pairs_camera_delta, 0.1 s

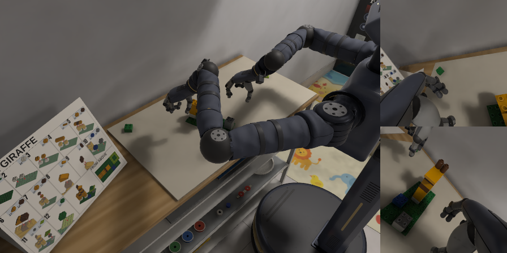R 200 -123 1230, -1 71 70, -90 -32 31, 59, tips 15 9 124, 24 84 125, 6 84 125, -10 41 62, -22 41 55. L -42 -65 1156, -1 72 70, 99 12 -12, 44, tips 15 -17 124, 24 -76 126, 6 -76 125, -10 -41 66, -21 -39 59. Camera 889, 0 -72 -70

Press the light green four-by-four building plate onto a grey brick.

R: position x=+27 y=-37 z=+35 rotation rx=+0.0 ry=-1.3 rz=-2.0 grip=+1 thumb thumb_x=+0 thumb_y=-1 thumb_z=+0 index index_x=+0 index_y=+0 index_z=+0 ring ring_x=+0 ring_y=+0 ring_z=+2 little little_x=+1 little_y=-2 little_z=+4 | L: position x=+0 y=+0 z=+0 grip=+1 thumb thumb_x=+0 thumb_y=+0 thumb_z=+0 middle middle_x=+0 middle_y=+1 middle_z=+0 little little_x=+0 little_y=+0 little_z=+0
